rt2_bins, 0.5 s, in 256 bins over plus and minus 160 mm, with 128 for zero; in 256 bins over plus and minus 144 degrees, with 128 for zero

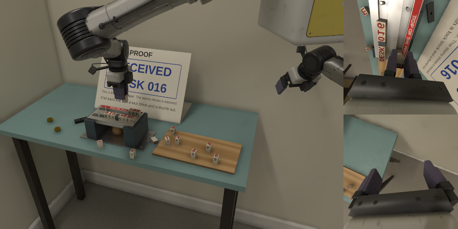R 262 -120 961, 57 0 -82, 0 -100 0, 94. L 401 497 925, 0 0 -100, 86 -51 0, 18. Base. Camera -592 498 1422, 84 -17 -52, -20 -98 0

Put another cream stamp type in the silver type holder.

0 128 128 128 128 128 128 0 128 129 98 128 128 128 219 128 128 128
